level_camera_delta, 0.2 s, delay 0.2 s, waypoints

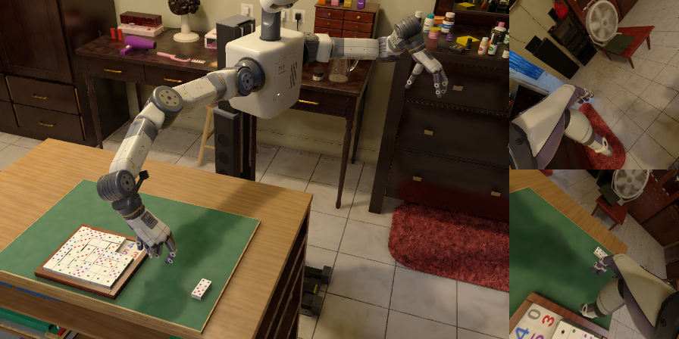R -250 901 968, -14 99 7, 93 16 -32, 69, tips 15 5 124, 24 88 125, 6 89 125, -10 40 66, -21 39 60. L 610 704 1603, 0 100 0, -80 0 60, 96, tips 15 12 123, 21 -106 124, 4 -106 125, -13 -107 122, -28 -104 102. Base. Camera 1814, 1 55 84, 100 -2 0

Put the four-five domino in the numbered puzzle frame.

R507502497500500500483t500512500i500488500m500488500r500500500l500501499 L500500500 B500500500
